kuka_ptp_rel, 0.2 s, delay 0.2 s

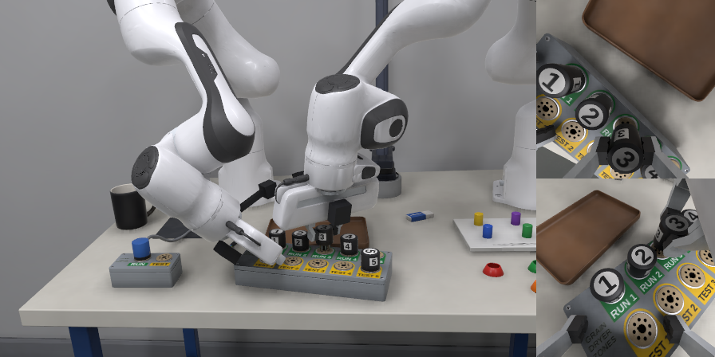R joints -33 37 39 128 16 53 40, 486 -214 55, -48 52 -71, 73 68 0, 80. L joints 21 36 27 112 -6 36 -93, 457 -105 80, -17 -13 -98, -62 79 0, 31. Camera 1305 0 444, -93 -22 -29, -21 97 -7

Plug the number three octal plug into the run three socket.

R: GRIP(80.0)
L: PTP_REL {A1 0.17, A2 0.52, A3 -0.19, A4 -0.22, A5 -0.19, A6 -0.28, A7 0.05}
L: GRIP(0.0)
